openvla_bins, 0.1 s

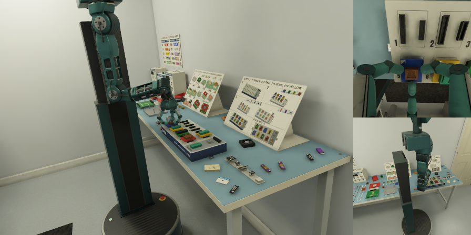R -29 34 1304, 12 94 33, -12 35 -93, 40, tips 0 -28 136, 25 14 136, -24 14 136. Base. Camera 509, -11 -94 -32

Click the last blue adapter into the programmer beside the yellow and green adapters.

131 123 127 127 133 131 71 128 128 128 128 128 128 128 128 128 128 128 128
